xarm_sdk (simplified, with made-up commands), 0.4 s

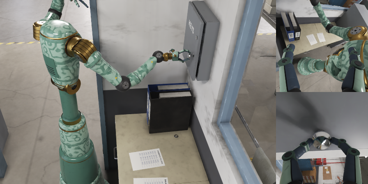R 495 -499 685, 70 -71 0, 0 0 100, 27, tips 0 -19 95, 0 18 96. L 247 65 898, 2 -82 -58, -88 -28 37, 83, tips 0 50 96, 0 -49 97. Camera -790 -1164 1519, 62 49 -61, 63 -78 1
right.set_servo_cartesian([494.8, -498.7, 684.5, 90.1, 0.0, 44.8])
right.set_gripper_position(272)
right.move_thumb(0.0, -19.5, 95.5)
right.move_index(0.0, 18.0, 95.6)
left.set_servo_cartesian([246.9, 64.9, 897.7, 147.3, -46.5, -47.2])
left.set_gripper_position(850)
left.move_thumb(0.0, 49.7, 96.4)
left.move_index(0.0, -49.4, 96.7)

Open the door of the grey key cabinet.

right.set_servo_cartesian([456.4, -428.9, 686.1, 90.2, 0.0, 41.4])
right.set_gripper_position(118)
right.move_thumb(0.0, 17.0, 69.0)
right.move_index(0.0, -25.3, 52.4)
left.set_servo_cartesian([243.8, 69.1, 897.9, 147.3, -46.7, -47.2])
